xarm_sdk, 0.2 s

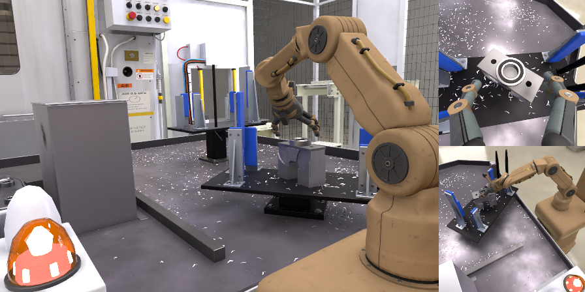R 470 -236 245, 25 -67 -69, -89 -44 10, 96, tips 0 -56 122, 10 54 123, -10 54 123. Camera -132 438 365, 81 -56 -17, -57 -82 -4
arm.set_servo_cartesian([470.2, -235.6, 244.8, 171.6, -45.4, -57.6])
arm.set_gripper_position(767)
arm.move_thumb(0.0, -55.7, 121.8)
arm.move_index(9.7, 54.3, 123.1)
arm.move_middle(-9.7, 54.3, 123.3)

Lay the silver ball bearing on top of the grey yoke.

arm.set_servo_cartesian([447.8, -206.4, 266.0, 171.5, -45.2, -57.7])
arm.set_gripper_position(766)
arm.move_thumb(0.0, -55.5, 121.7)
arm.move_index(9.7, 55.0, 123.5)
arm.move_middle(-9.7, 54.6, 123.2)
